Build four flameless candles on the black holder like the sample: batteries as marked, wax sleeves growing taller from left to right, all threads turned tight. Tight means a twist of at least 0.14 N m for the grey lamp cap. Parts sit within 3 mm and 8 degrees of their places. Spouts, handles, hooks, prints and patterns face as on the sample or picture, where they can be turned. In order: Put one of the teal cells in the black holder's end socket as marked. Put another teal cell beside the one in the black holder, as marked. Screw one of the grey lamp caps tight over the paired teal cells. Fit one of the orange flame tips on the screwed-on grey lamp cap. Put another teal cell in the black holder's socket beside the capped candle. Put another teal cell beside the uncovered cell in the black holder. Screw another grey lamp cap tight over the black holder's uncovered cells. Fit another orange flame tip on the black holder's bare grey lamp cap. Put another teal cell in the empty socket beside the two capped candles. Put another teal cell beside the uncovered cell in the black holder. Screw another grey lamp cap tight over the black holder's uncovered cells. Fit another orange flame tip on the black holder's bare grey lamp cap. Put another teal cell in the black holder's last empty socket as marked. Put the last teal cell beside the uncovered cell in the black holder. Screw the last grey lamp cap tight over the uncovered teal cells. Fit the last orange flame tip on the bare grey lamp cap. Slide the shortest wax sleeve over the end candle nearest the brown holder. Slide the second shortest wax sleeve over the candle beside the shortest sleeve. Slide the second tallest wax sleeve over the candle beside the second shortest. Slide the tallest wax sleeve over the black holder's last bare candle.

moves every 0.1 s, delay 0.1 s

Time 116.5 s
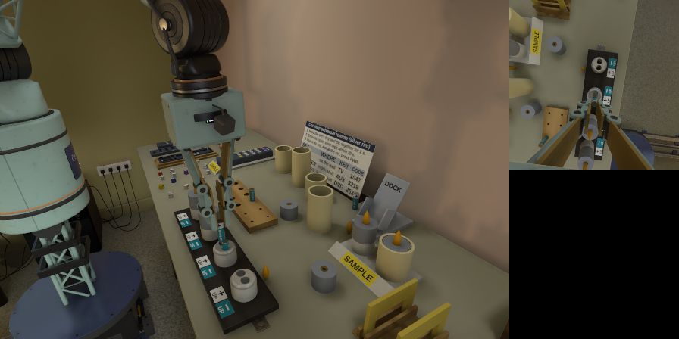C525 R477580368500600500410501457013e416402406

hold
R500501500
R500503500
R500505500
R500506500
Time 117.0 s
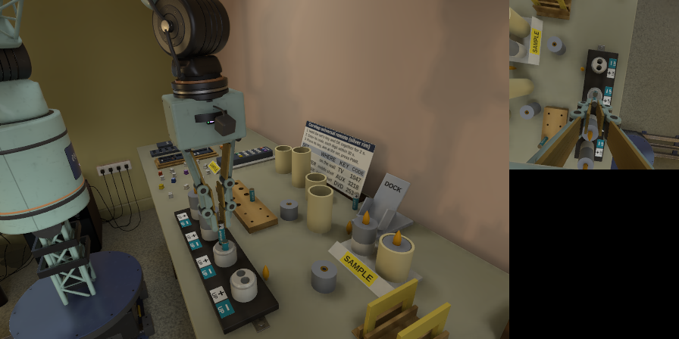C525 R477581368500600500410500457013e416402406

R500506500
R500506500
R500505500
R500505500
R500505500
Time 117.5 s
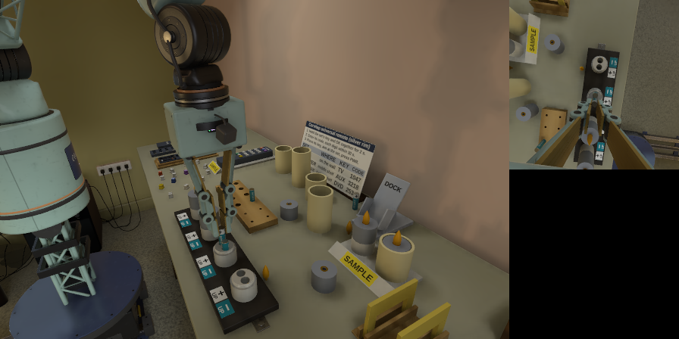C525 R477584368500600500410500457013e418404405

R500506500
R500506500
R500505500
R500505500
R500506500
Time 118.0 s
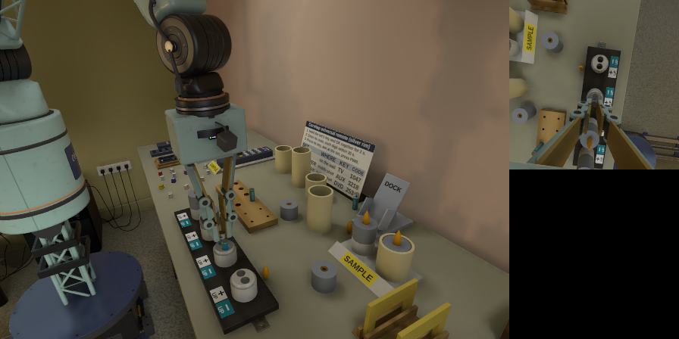C525 R477587368500600500410500457013e419406404

R500506500
R500505500500500500512
hold
R500501500
hold
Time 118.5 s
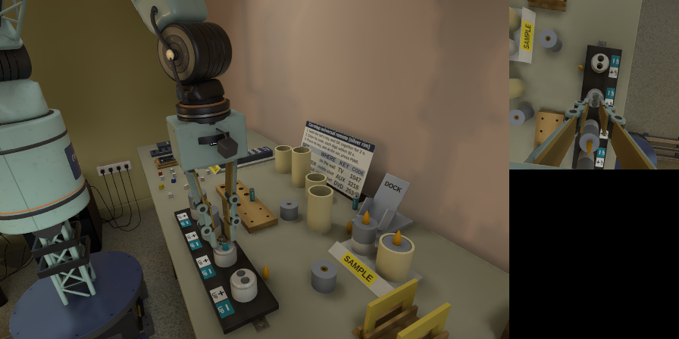C525 R477590368500600500410500457026e420408404

hold
hold
R500492500500499500500
R503485499500499500540
R514478495500498500540
R529479490500496500540
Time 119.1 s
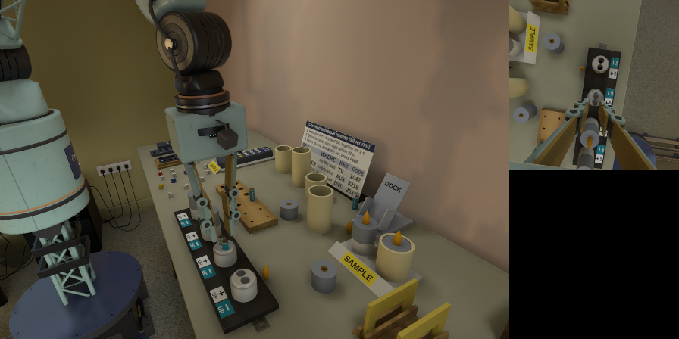C525 R478585368501600500411500455029e419406404

R541487486501495501531
R548498483500496500500
R551507481500496500500
R550508481500495499500
R550509481499496498500
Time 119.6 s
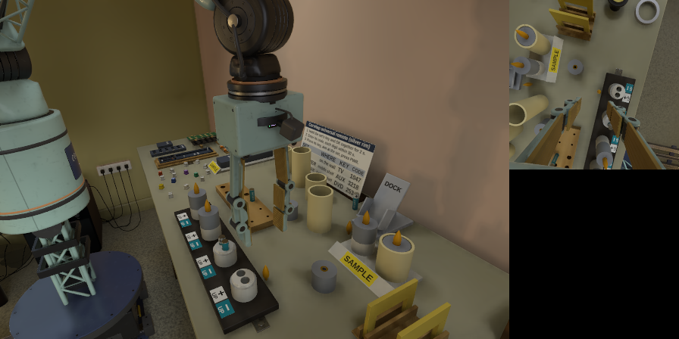C525 R502581359498600501415499448066e426416403

R549510482499496498500
R543511484499495498500
R535513486499496497500
R523511492499497497500
R514509496499498497500
